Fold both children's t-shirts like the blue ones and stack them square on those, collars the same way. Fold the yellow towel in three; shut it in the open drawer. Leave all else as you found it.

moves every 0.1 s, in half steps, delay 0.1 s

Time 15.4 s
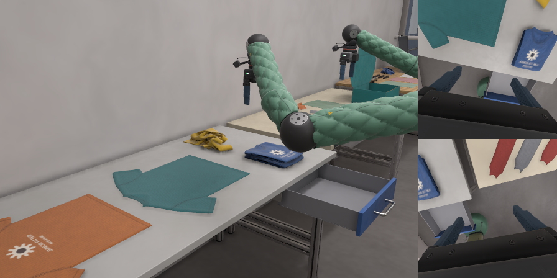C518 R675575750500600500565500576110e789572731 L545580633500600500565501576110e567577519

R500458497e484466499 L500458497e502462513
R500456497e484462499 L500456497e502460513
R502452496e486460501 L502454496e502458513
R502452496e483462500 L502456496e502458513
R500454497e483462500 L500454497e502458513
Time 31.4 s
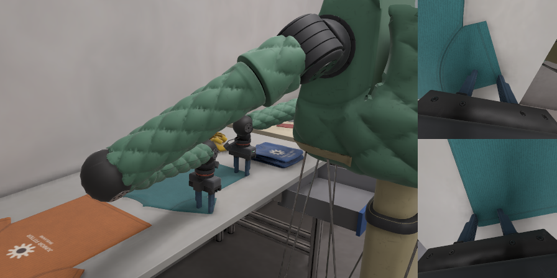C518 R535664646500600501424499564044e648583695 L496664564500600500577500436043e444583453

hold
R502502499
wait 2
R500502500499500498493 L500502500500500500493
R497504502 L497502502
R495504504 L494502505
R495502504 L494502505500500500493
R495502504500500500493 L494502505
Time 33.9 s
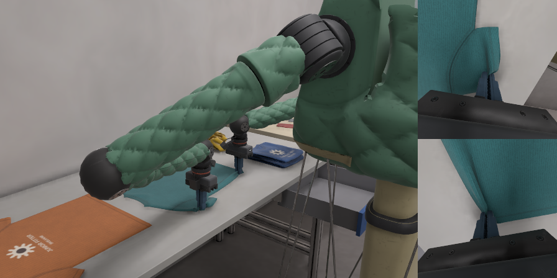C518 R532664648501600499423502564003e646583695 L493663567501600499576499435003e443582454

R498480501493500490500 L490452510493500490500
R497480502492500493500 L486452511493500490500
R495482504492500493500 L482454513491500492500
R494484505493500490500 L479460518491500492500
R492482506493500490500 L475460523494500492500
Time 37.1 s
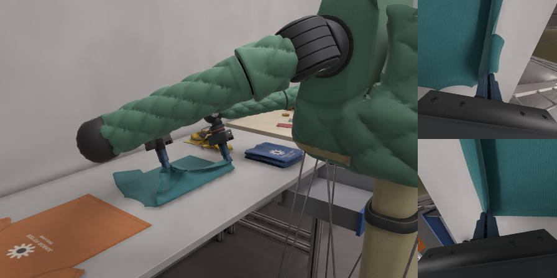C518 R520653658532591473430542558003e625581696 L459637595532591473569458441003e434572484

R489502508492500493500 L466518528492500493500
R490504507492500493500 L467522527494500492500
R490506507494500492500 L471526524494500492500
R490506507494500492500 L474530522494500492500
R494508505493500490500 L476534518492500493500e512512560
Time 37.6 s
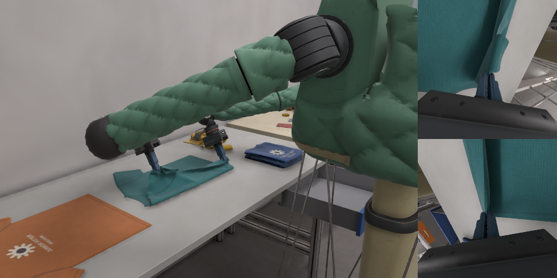C518 R517655661539586467434551555003e619583694 L449643604540586467566449445003e435574496

R495510504493500490500 L480536517492500493500e514512559
R495510504493500490500 L483538515494500492500e518516559
R497510502494500492500 L489540508494500492500
R498512501494500492500e462500493 L494540505494500492500
R502512499494500492500e462494496 L497540502492500493500
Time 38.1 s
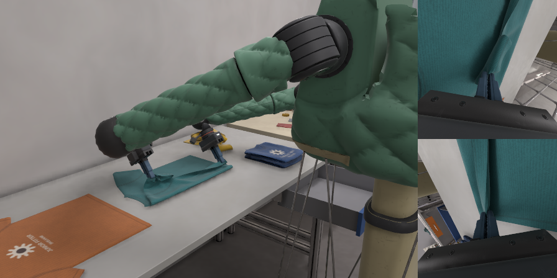C518 R515658663546580461439560552003e613585692 L443654609547580462561440449003e439578508

R500504500496500495500e471498494 L498522501495500496500
Re478502494
hold
hold
hold
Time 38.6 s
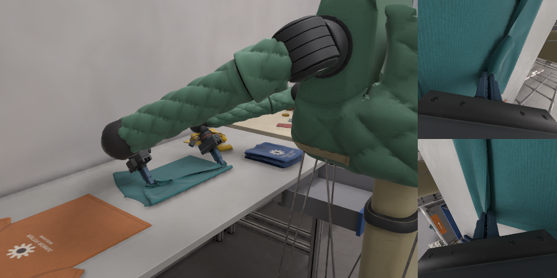C518 R515660663549577459441564550003e610583692 L443660609549577459559436451003e441580512

hold
L500498500
R499500498
hold
L500498497
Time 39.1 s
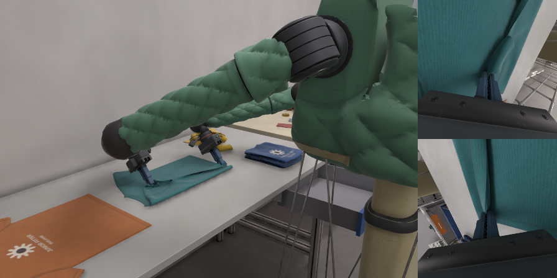C518 R514660663549577459441564550003e610584692 L442660609549577459559436451003e441580512

hold
R502496499
hold
R502494499500500500527 L500496500500500500527
R500492500 L500492500
R497490502498498501500 L497488502
R492488503e472490499 L494486505
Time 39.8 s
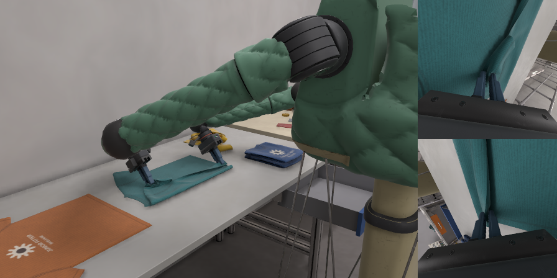C518 R514660663549577459441564550018e610583692 L442660609549577459559436451020e441580512

R488486507e465480503 L489486508
R486486511e462480503 L486488511
R483488515e463486497 L484490512
R479488518e460492493 L479488515
R482490513 L482490513
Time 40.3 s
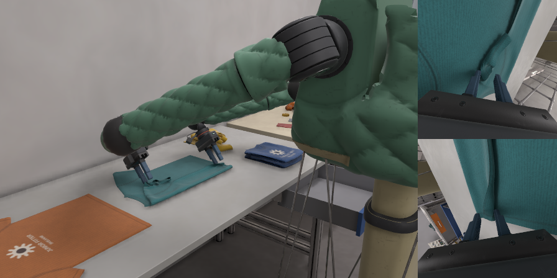C518 R511657666549577459441564548030e606578694 L439657613549577459559436451030e441578516

hold
hold
hold
hold
hold
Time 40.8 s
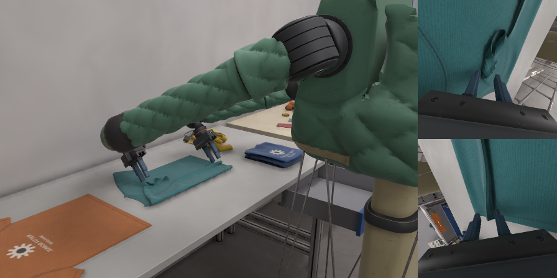C518 R508656668549577459441564549030e604577694 L436656614549577459559436451030e441577518

hold
R497492502504500502514 L497492502504502502514
R490482507508502507500 L492482506508502507500
R482468513512502513500 L482470513512500513500
R477456522517500520500 L475458516517500520500
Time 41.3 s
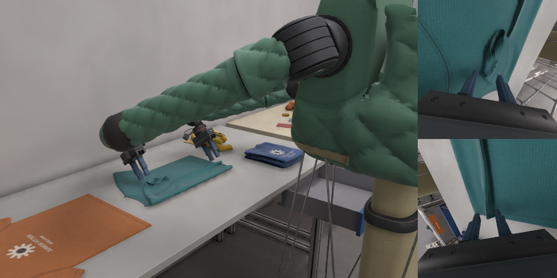C518 R507654670546580461439560551042e604576695 L435654616546580461561440448044e440576518

R472446526519500523500 L470450517519500523500
R470444527519502523500 L469444518519500523500
R468438531519500523500 L466438518519500523500
R472436533518500521500e496464515 L465436513518498521500e484464492
R475430536517500520500 L463432510518498521500
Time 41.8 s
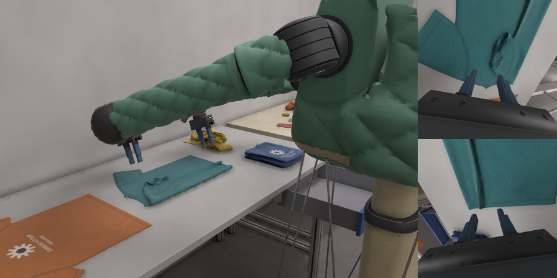C518 R498640678527593477429536560044e608568699 L426640621527593477571464439044e435568511

R479428538517500520500 L461430504517500520500
R480426540517500520500 L459424498517500520500
R483424540517500520500 L458422496517500520500
R484422542516500518500 L457424492516500518500
R485426541515500517500 L458424491515500517500e487466482
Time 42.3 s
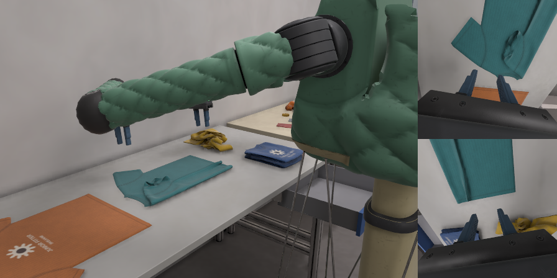C518 R492620689509599493424512564044e613557704 L414620622509599493576489436044e429558501

R491444532511500514500 L470442493512500513500
R495464521507500510500 L481462494507500510500
R498482507e484494499 L492482496
Re483498497
hold
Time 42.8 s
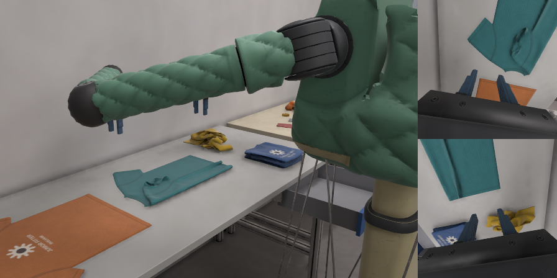C518 R490609695501600500424501565044e617552707 L408609621500600500576500435044e427551494

R502498499
hold
hold
R502496496 L503496498
R503494498 L503496498
R503496498 L503496498
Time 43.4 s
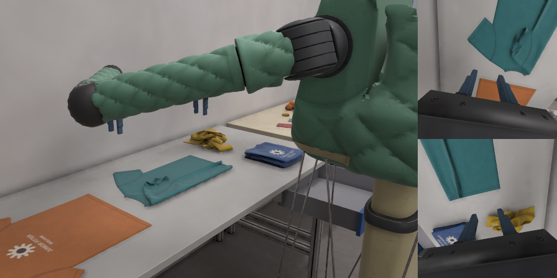C518 R490610695501600500424501565044e617551707 L408610621500600500576500435044e427551494

hold
hold
hold
R507500492 L508500494
R515506484 L520506490
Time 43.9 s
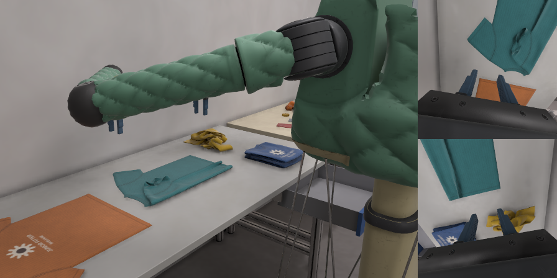C518 R490610695501600500424501565044e617551707 L408610621500600500576500435044e427551494

R526516471 L537516483
R536526461 L549526476
R543538451 L560536470
R545544447e519522496 L566542471
R545548450 L564548472
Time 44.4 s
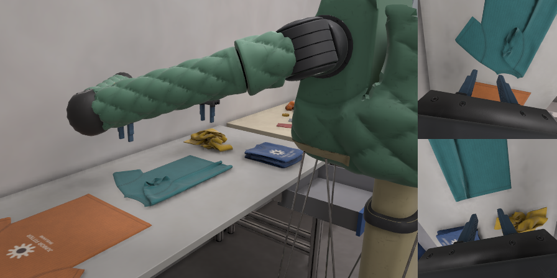C518 R499617685500600500424500565044e623555707 L421617615500600500576500435044e428555488

R542550452501500502500 L560550473e508526491
R540552453 L558554474
R540554453 L557554476
R537556455 L555556477
R535556457 L552556479
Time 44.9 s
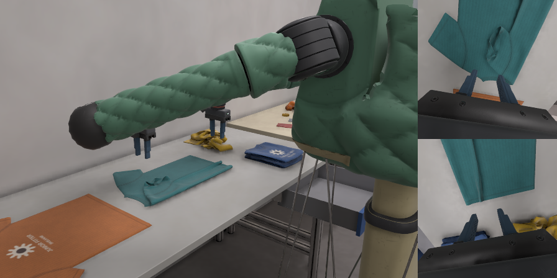C518 R510632673500600501424499565044e631561705 L437632609500600500576500435044e430562482

R535560459 L552560479
R531558462 L544558482
R530564463 L544564482
R527564465e499530488 L541566485
R520560470e496526488 L533562488e513530510
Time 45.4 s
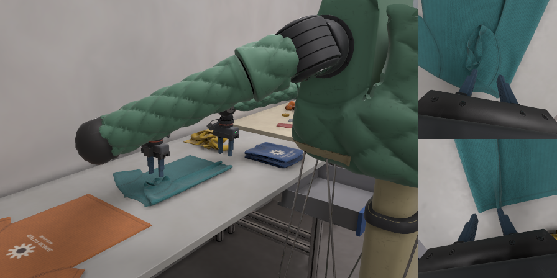C518 R519650663500600501424500565044e636569702 L450650604500600500576500435044e434572480

R517554475 L527556490e511524512
R513538483 L518540494
R509524488 L512524496
hold
L502500496
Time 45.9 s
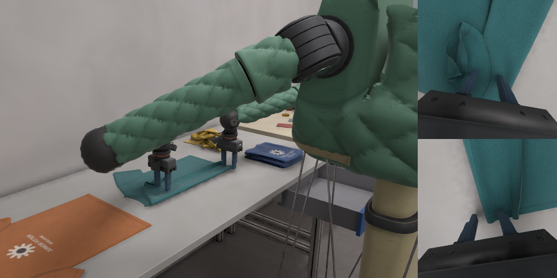C518 R522661658500600500424500565044e637574700 L455662602500600500576500435044e436577480

hold
hold
R502498499
hold
L500498500
R500498500
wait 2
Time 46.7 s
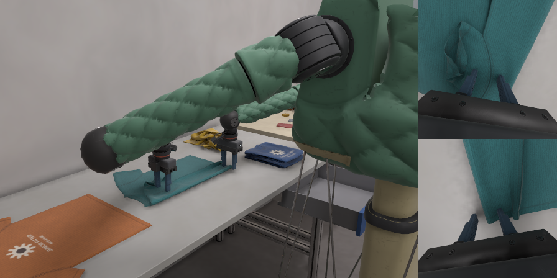C518 R522662658500600500424500565044e637575700 L455662602500600500576500435044e436577480

R500498497
hold
R500498500 L498496501
R495498504 L492496506
R487496510 L484498512
R481496514 L476498518
R476498518 L471498524
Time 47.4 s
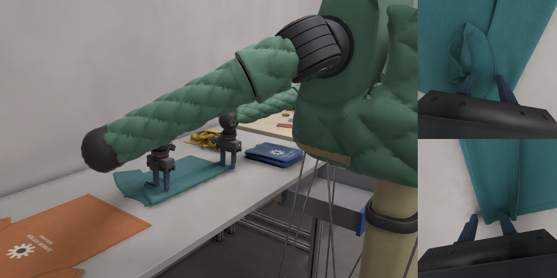C518 R521662659500600500424500565044e636575700 L453662604500600500576500435044e436577481

R474498522 L466498528
R472496523500498500500 L467496529
R471496521 L464494529
R473496520 L464496529
R472496523 L464498529
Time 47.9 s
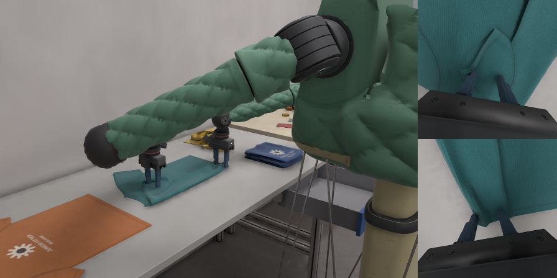C518 R513662666500600500423500564044e631575700 L443662612500600500576500435044e436577488

R472496523 L466498528
R471496521 L466496528501498502500
R471496521e466498498 L466496528e503496545
R475498521e466498498 L466496525
R480498517 L472494523
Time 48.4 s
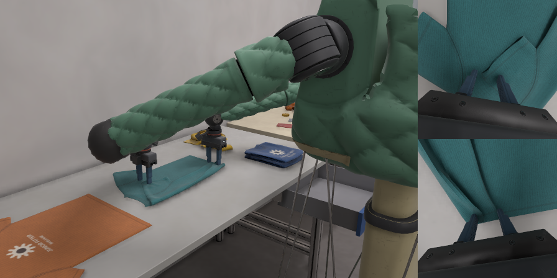C518 R505662672500600500423500564044e624574699 L433662620500600500577500436044e436576496

R486496508 L483496515500500500500
R492494506 L490496507
R498496501
hold
hold
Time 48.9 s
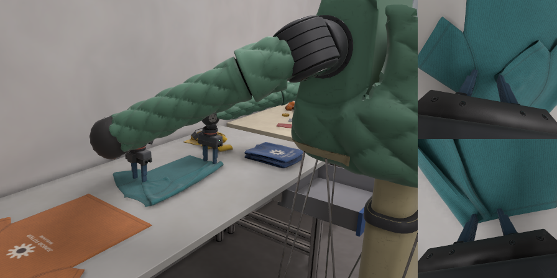C518 R501662675500600500423500564044e622574699 L428662624500600500577500436044e436576501

hold
R484478512 L483478510
R466458525498500501500 L465458523
R449452538 L445452536
R438462548 L435462543
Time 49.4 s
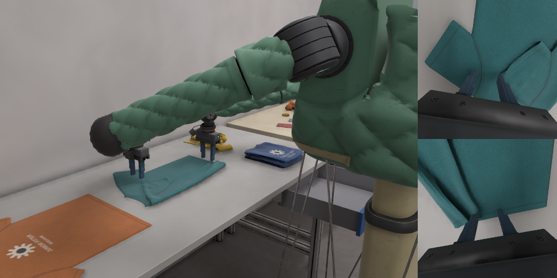C518 R497657678500600500423500564044e619572700 L425657627500600500577500436044e436574503

R429478552 L430480549500502500500
R432498550e421498484 L431498551e519490593
R440510544 L439512542
R455514536 L452514533
R477510517 L475508516
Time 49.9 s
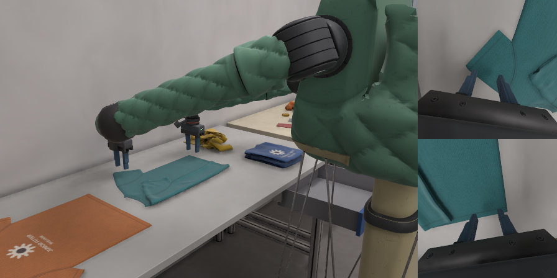C518 R479654692500600499423500564044e604570698 L406655640501600500576499435044e438570520

hold
L502496496
hold
hold
hold
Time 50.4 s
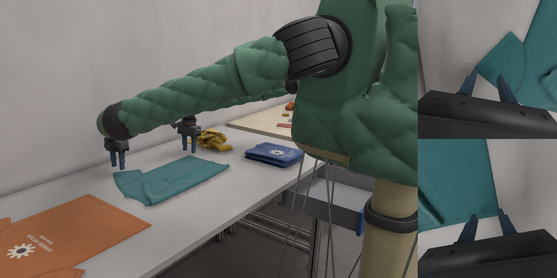C518 R476656695499600500423500564044e601571696 L403656642500600500576500435044e439570523

R499500498 L500500500
R499498498 L500498500
hold
R500496497
hold
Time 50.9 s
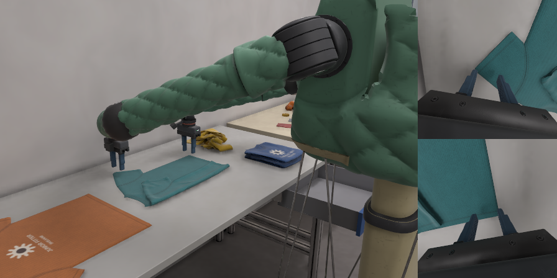C518 R476656695500600499423500564044e601571696 L402656643500600500576500435044e439570524

hold
R500506497 L500506497
R502514499 L500516497
R502518499502500499500 L502518499500498500500
R500518500 L502516499
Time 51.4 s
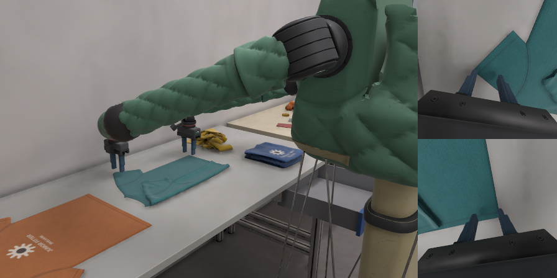C518 R476659695500600500423500564044e600572696 L402659643500600500576500435044e440571524

R500518500 L502516496
R502516499 L501516494
R503508498 L502510496
R502500499
hold
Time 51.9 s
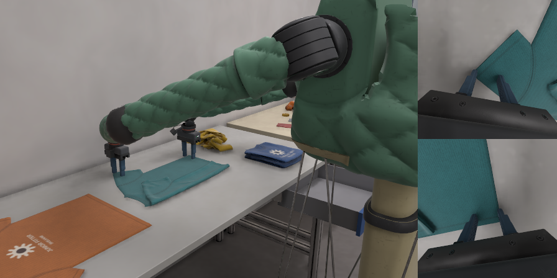C518 R476663695500600500423500564044e599574694 L402663643500600500577500436044e441573525

L500496497
hold
hold
L500494497
R502494496 L502494496
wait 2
R502496499
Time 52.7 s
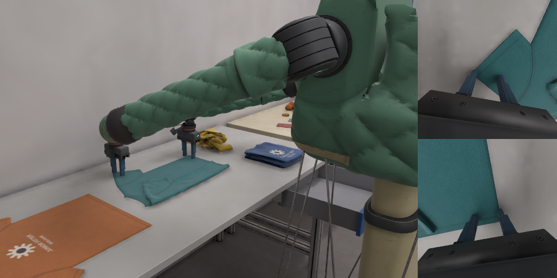C518 R476663695500600500423500564044e599574695 L402663642500600500577500436044e441573525

hold
R502498499
R500502497 L500500497
R500504497 L500502497
R502504499 L502502499
R502504499 L502502499
R502504499 L502504499
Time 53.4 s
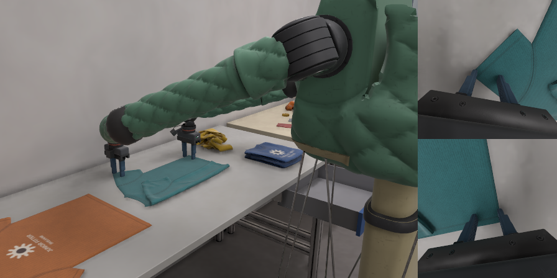C518 R476664695500600500423500564044e599575694 L402664642500600500577500436044e442574525

L502504499
R500506497
hold
hold
R503504498500500500493 L502504496500500500493
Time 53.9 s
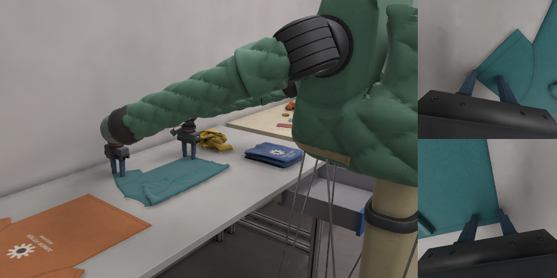C518 R476664695500600500423500564044e599575694 L402664642500600500577500436044e442574526

R506504495 L505502494
R508504491 L508502491
R510504490503500500493 L510502490500500500493
R510504490 L510502490500500500493
R510504490500500500493 L510502490500500500493
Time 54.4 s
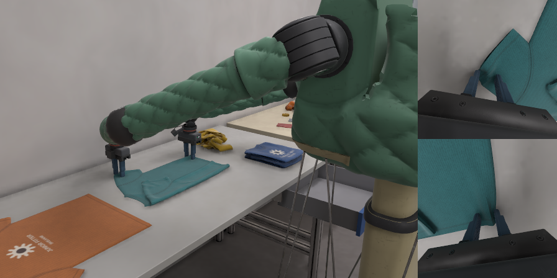C518 R477664694500600501423500564030e600575694 L404664641500600500577500436030e441574524

R511504492 L510502493500500500493
R510504493500500500493 L510502493500500500493
R508504494 L508502494500500500493
R505506494500500500494 L505502494500500500493
L502502496499500498493
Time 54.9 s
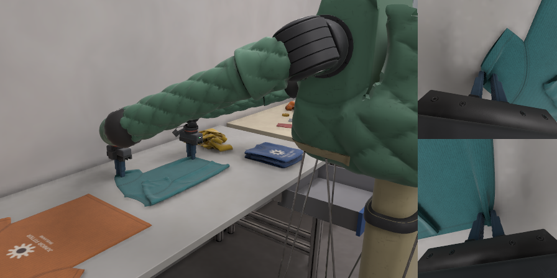C518 R479664693500600500423500564010e602575695 L405664640500600500577500436013e441575522

R502506496500500500497 L500504497499500498495
L502504499500500500497
R502504496500500500497 L503502498498500501497
hold
L503504498500500500500
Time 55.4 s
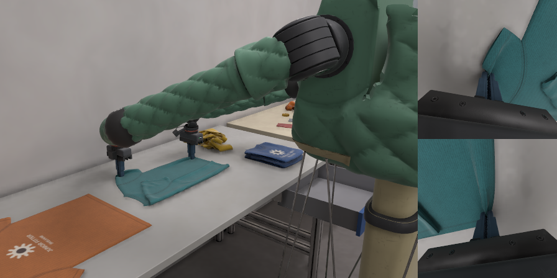C518 R479664693500600500423500564003e602575695 L405664640500600499577500436003e441575522

hold
L502502496500500500504
R502506496500500500504
hold
R502500496 L503490498501500502500
R504494495504500502500 L506468495504502505500
